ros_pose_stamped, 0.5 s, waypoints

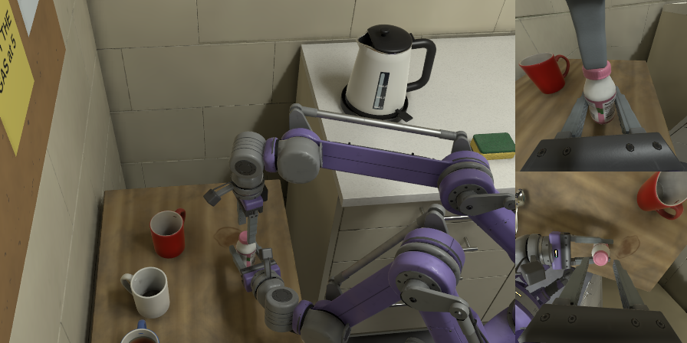R 522 146 154, 1 0 -100, 88 -48 1, 46. L 537 137 60, 81 -47 -34, -50 -86 1, 42. Camera 22 770 1201, 41 -54 -73, -78 -63 3
right_pose: {position: {x: 0.5220, y: 0.1457, z: 0.1542}, orientation: {x: 0.861, y: 0.509, z: 0.001, w: 0.003}}
right_gripper: {position: 0.0460}
left_pose: {position: {x: 0.5374, y: 0.1371, z: 0.0602}, orientation: {x: 0.790, y: -0.211, z: 0.555, w: 0.151}}
left_gripper: {position: 0.0415}

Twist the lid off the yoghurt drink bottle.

right_pose: {position: {x: 0.5220, y: 0.1457, z: 0.1522}, orientation: {x: 0.861, y: 0.508, z: 0.001, w: 0.003}}
left_pose: {position: {x: 0.5380, y: 0.1376, z: 0.0596}, orientation: {x: 0.789, y: -0.214, z: 0.556, w: 0.152}}
left_gripper: {position: 0.0358}
